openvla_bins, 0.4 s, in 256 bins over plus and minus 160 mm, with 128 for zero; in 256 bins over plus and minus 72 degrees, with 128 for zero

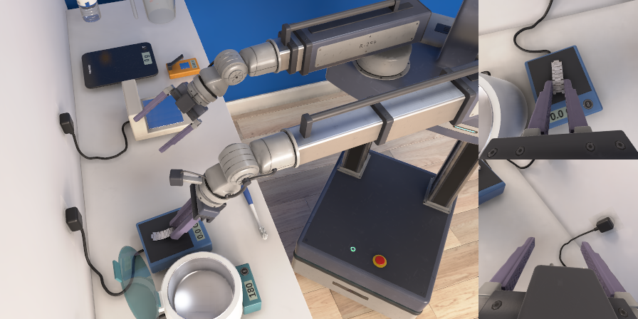R -203 -63 1007, -78 59 24, -62 -78 -11, 80. L -135 147 924, -56 58 59, -16 -77 61, 19. Camera 1681, -1 -62 -78

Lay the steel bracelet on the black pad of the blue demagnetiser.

128 128 128 128 128 128 255 129 131 132 129 131 125 101
